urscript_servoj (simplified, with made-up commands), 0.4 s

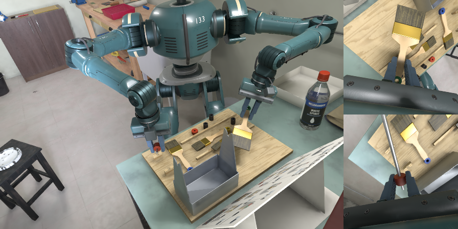R joints 102 29 -110 81 -75 77 -130, 530 -144 896, -2 3 -100, 3 100 3, 23. L joints 85 58 -85 116 -86 73 -142, 425 172 902, 8 -31 -95, -33 -90 27, 19. Torso joints 331. Base. Camera 1069 -49 1433, -79 -5 -61, 4 99 -13
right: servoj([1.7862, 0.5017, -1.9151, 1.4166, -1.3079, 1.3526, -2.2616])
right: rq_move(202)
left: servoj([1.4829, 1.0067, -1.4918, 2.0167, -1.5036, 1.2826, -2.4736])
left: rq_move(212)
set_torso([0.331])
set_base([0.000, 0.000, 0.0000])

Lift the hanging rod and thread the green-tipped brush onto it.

right: servoj([1.8831, 0.6011, -1.9268, 1.5282, -1.2502, 1.3859, -1.9610])
right: rq_move(255)
left: servoj([1.5343, 0.9519, -1.4393, 1.9615, -1.3140, 1.3725, -2.2239])
left: rq_move(254)
set_base([0.000, 0.000, 0.0001])
